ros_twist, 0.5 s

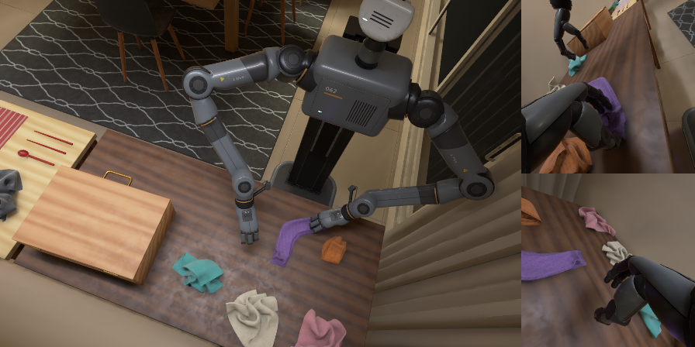R 507 -168 900, 2 1 -100, 87 50 2, 52, tips 17 13 124, 27 81 125, 6 81 125, -16 81 121. L 349 88 818, 3 -5 -100, -54 84 -6, 51, tips 17 -15 124, 27 -81 124, 6 -84 124, -16 -81 121. Base. Camera 861 -95 2074, -45 -9 -89, -34 94 8

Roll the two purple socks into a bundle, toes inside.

right_twist: {linear: {x: 0.000, y: 0.000, z: 0.000}, angular: {x: 0.00, y: 0.00, z: 0.00}}
right_gripper: {position: 0.052}
right_thumb: {thumb_x: 0.000, thumb_y: 0.000, thumb_z: 0.000}
right_index: {index_x: 0.000, index_y: 0.000, index_z: 0.000}
right_middle: {middle_x: 0.000, middle_y: 0.000, middle_z: 0.000}
right_ring: {ring_x: 0.000, ring_y: 0.000, ring_z: 0.000}
left_twist: {linear: {x: 0.008, y: -0.010, z: 0.000}, angular: {x: -0.01, y: -0.01, z: 0.00}}
left_gripper: {position: 0.038}
left_thumb: {thumb_x: -0.002, thumb_y: 0.013, thumb_z: 0.003}
left_index: {index_x: 0.000, index_y: 0.001, index_z: 0.002}
left_middle: {middle_x: 0.000, middle_y: 0.015, middle_z: 0.002}
left_ring: {ring_x: 0.000, ring_y: 0.016, ring_z: 0.000}
cmd_vel: {linear: {x: 0.000, y: 0.000}, angular: {z: 0.000}}
